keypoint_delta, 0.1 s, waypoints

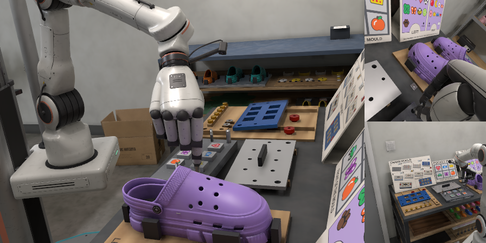R -11 341 790, 1 100 2, 0 2 -100, 0, tips 24 53 176, 24 80 178, 9 64 89, -15 61 80, -31 59 72. Base. Camera 1224, -4 31 95, 99 11 0

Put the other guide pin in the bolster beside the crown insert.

R500508502501501500501500491t499517494i502482493m500499500r500500500l501499501 B500500500
